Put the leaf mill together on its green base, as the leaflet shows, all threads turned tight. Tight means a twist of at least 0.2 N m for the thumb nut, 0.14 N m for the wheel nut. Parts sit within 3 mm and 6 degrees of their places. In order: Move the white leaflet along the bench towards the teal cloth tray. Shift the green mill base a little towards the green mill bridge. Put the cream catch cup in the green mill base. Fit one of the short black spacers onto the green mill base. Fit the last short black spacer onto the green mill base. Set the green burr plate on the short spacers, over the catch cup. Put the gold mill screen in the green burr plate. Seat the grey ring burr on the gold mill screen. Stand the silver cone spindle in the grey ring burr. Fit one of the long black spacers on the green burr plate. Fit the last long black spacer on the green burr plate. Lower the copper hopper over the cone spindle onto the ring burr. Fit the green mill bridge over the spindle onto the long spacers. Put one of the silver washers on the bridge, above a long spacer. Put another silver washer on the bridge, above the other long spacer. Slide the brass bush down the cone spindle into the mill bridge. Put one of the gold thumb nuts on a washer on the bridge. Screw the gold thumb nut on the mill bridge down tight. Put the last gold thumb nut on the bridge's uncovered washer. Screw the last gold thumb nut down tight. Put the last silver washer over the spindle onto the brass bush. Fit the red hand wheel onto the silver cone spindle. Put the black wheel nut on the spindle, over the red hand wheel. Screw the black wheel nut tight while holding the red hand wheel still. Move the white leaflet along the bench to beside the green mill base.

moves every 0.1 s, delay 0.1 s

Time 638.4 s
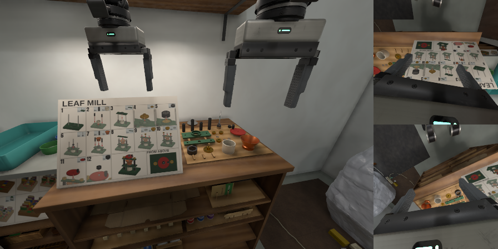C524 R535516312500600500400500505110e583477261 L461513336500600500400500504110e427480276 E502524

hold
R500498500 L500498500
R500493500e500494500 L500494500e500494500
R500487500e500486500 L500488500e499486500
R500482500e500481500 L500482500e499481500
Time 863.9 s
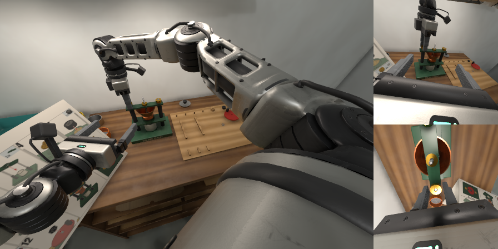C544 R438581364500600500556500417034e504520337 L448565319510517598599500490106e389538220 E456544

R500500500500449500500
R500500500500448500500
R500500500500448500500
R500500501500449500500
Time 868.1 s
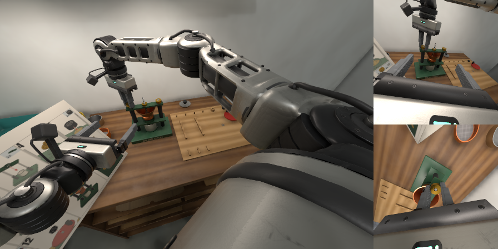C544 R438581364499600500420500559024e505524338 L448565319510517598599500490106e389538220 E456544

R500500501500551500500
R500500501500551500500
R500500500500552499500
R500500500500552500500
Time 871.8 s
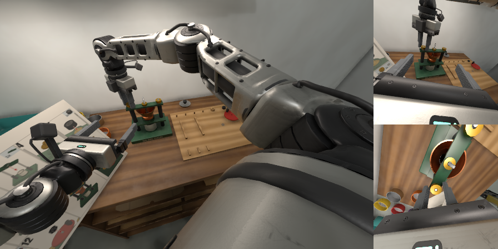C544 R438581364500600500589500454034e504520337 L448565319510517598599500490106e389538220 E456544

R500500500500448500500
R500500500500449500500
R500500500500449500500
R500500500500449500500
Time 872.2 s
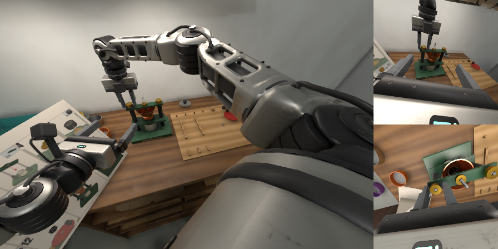C544 R438581364500600500595500530034e505521337 L448565319510517598599500490106e389538220 E456544

R500500500500448500500
R500500500500448500500
R500500500500449500500
R500500500500449500500
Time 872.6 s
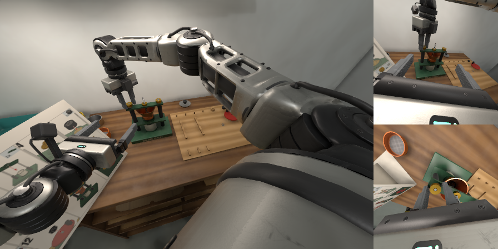C544 R438581364500600500537500593034e505523337 L448565319510517598599500490106e389538220 E456544

R499500500500448500500
R500500500500448500500
R500500500500449500500
R500500500500449500500
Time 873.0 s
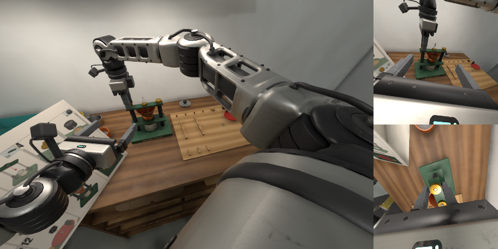C544 R438581364500600500470500595034e505523337 L448565319510517598599500490106e389538220 E456544

R500500500500448500500
R500500500500448500500
R500500500500449500500
R500500500500449500500e499499500
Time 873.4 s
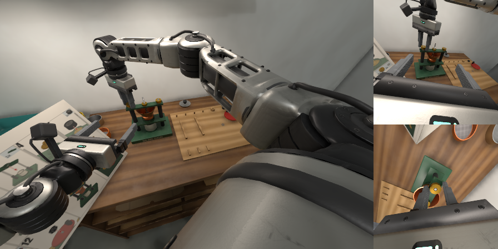C544 R438581364500600500411499546034e505524338 L448565319510517598599500490106e389538220 E456544

R500500500500449500500
R500500500500448500500
R500501500500448499500
R500500500500452499500
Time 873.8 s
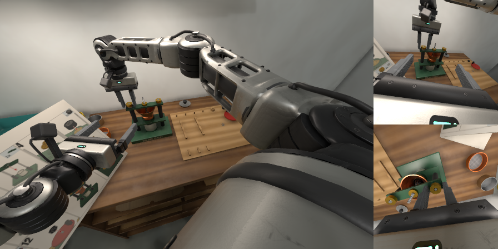C544 R438581364499600500405499470034e505524338 L448565319510517598599500490106e389538220 E456544

R500500499500471500500
R500500500500490500500
hold
R500500500500500500466
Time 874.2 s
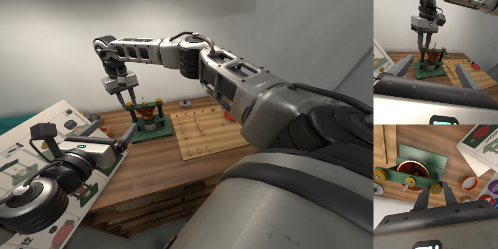C544 R438581364500600500428500431034e505525338 L448565319510517598599500490106e389538220 E456544

hold
hold
hold
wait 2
R500500500500522500500
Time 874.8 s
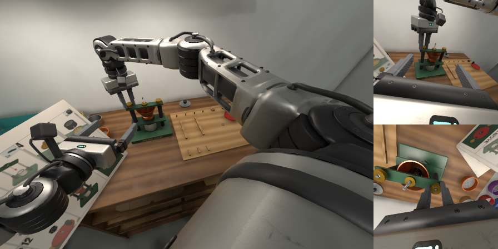C544 R438581364500600500428500430024e505525338 L448565319510517598599500490106e389538220 E456544

R500500500500544500500
R500500500500551500500
R500500500500551500500
R500500500500552500500
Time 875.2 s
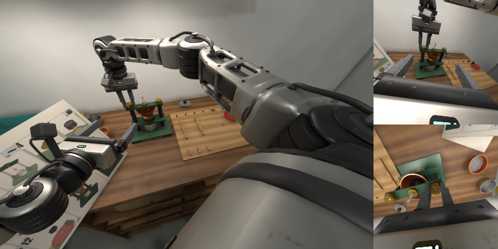C544 R438581364500600500401500485024e505525338 L448565319510517598599500490106e389538220 E456544

R500500500500552500500e501494499
R500500500500551500500
R500500500500551500500
R500500500500552500500
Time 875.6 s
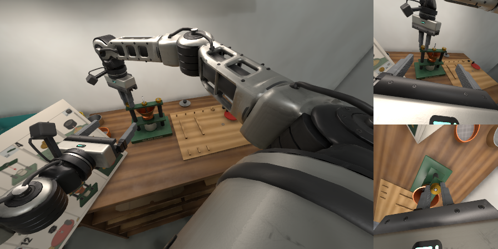C544 R438580364500600500419500559024e505523337 L448564319510517598599500490106e389538220 E456544

R500500500500552500500
R500500500500551500500
R500500500500551500500
R500500500500552500500
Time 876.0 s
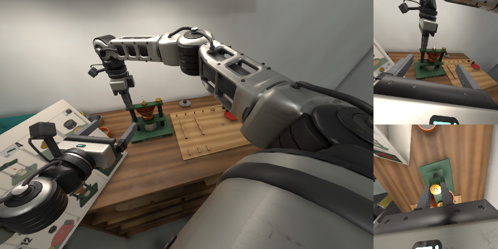C544 R438581364500600500485500599024e505522337 L448564319510517598599500490106e389538220 E456544

R500500500500552500500
R500500501500551500500
R500500501500551500500
R500500501500552500500
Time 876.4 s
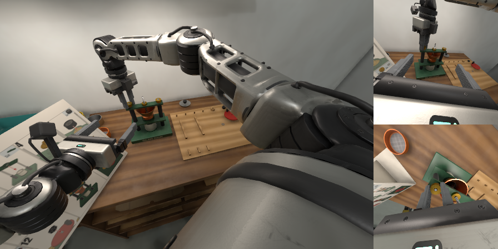C544 R438581364500600500559500581024e505522337 L448564319510517598599500490106e389538220 E456544

R500500500500552500500
R500500500500552500500
R500500501500552500500
R500500501500551500500
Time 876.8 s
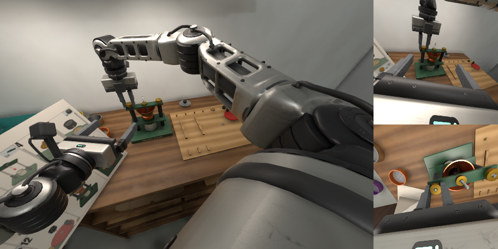C544 R438581364500600500599500515024e505521337 L448564319510517598599500490106e389538220 E456544

R500500501500551500500
R500500501500552500500
R500500500500552500500e499495499
R500500500500552500500
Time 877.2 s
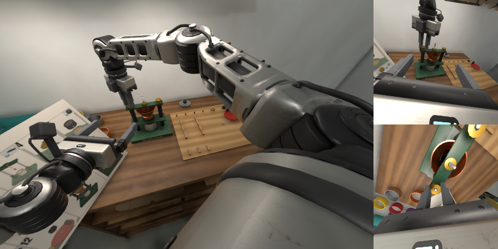C544 R438581364500600500574500433024e504520337 L448564319510517598599500490106e389538220 E456544

R500500500500552500500
R500500500500551500500
R500500500500548500500
R500500500500530500500
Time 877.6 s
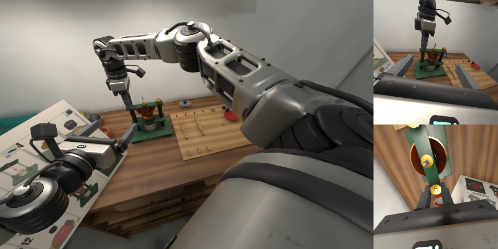C544 R438581364500600500507500400024e504519336 L448565319510517598599499490106e389538220 E456544

hold
hold
R500500500500500500500
R500500500500500500510
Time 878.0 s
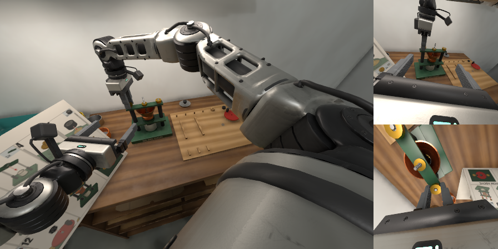C544 R438581364500600500498500400024e504519336 L448565319510517598599500490106e389538220 E456544

hold
hold
hold
R500500500500497500500
R500500500500478500500
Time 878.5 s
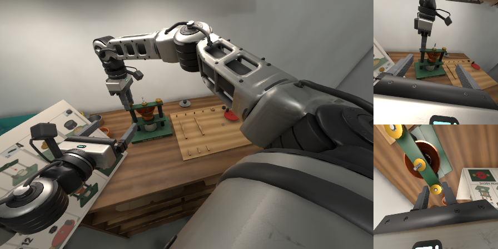C544 R438581364500600500499500400034e504519336 L448565319510517598599500490106e389538220 E456544

R500500500500459500500
R500500500500450500500
R501500500500449500500
R501501500500449500500
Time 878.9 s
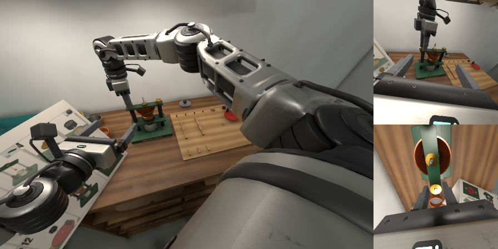C544 R438581364500600500548500412034e504520337 L448565319510517598599500490106e389538220 E456544

R500501500500448500500
R500500500500448500500
R500499500500449500500
R500500500500449500500
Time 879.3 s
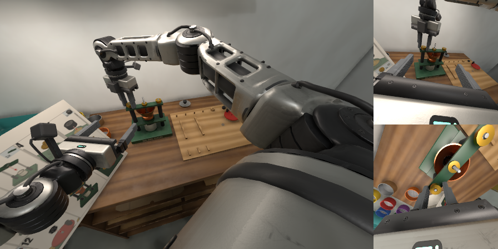C544 R438581364500600500596500472034e505521337 L448565319510517598599500490106e389538220 E456544

R500500501500448500500
R500500500500448500500e499499500
R500500500500449500500
R499500500500449500500
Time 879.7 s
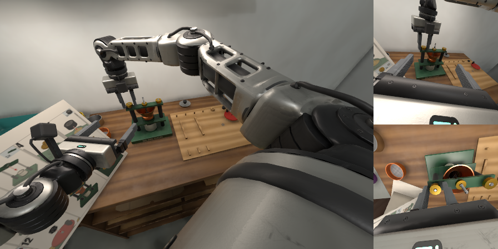C544 R438581364500600500588500548034e505522337 L448565319510517598599500490106e389538220 E456544

R500500500500448500500
R500500500500448500500
R500500500500449500500
R500500500500449500500
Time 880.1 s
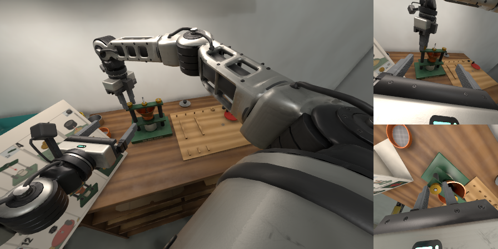C544 R438581364500600500528500596034e505523337 L448565319510517598599500490106e389538220 E456544

R500500500500448500500
R500500500500448500500
R500500500500449500500
R500500500500449500500
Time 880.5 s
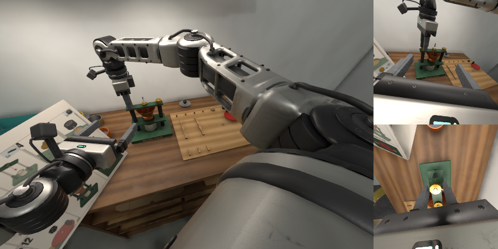C544 R438581364500600500452500588034e505524337 L448565319510517598599500490106e389538220 E456544

R500500500500448500500
R500501500500448500500
R500501500500449500500
R500500500500449500500
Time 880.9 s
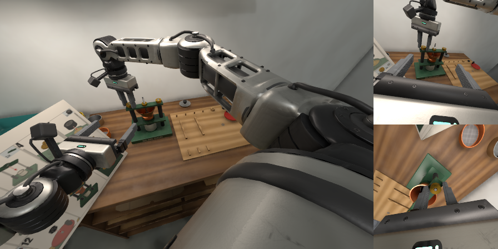C544 R438581364500600500402500518034e505525338 L448565319510517598599500490106e389538220 E456544

R500499500500449500500
R500500500500448500500
R500500500500452500500
R500500500500471500500
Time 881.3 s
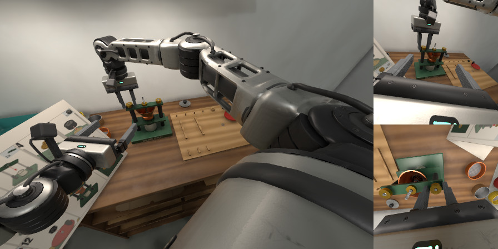C544 R438581364500600500412500452034e505525338 L448565319510517598599500490106e389538220 E456544

R500500500500490500500
hold
R500500500500500500466
hold
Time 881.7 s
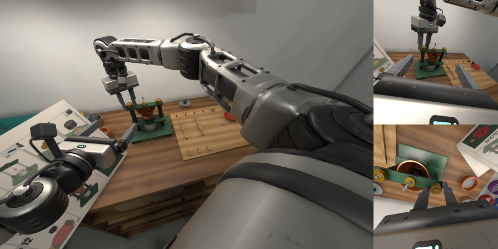C544 R438581364500600500428500431034e505525338 L448565319510517598599500490106e389538220 E456544

hold
hold
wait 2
R500500500500522499500e499495498
R500500500500544499500
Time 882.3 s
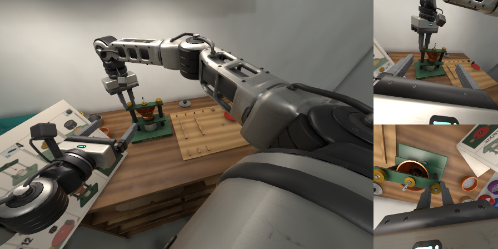C544 R438581364499600500428499431024e506525338 L448565319510517598599500490106e389538220 E456544

R500500500500551500500
R500500500500551500500
R500500500500551500500
R500500500500552500500
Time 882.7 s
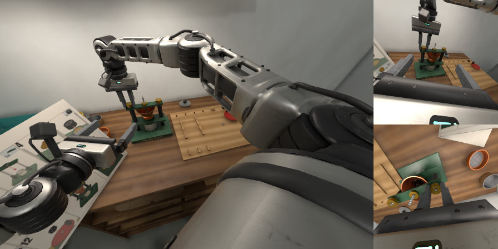C544 R438581364500600500400500505024e505524338 L448564319510517598599500490106e389538220 E456544

R500500500500552500500
R500500500500551500500
R500500500500551500500
R500500500500552500500
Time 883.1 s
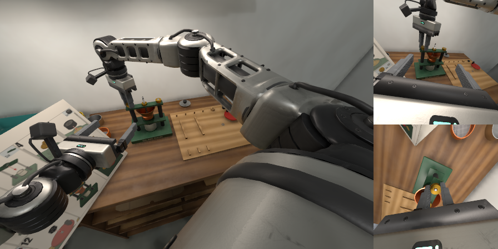C544 R438581364500600500426500567024e505523338 L448564319510517598599500490106e389538220 E456544

R500500500500552500500
R500500500500552500500
R500500500500551500500
R500500500500551500500
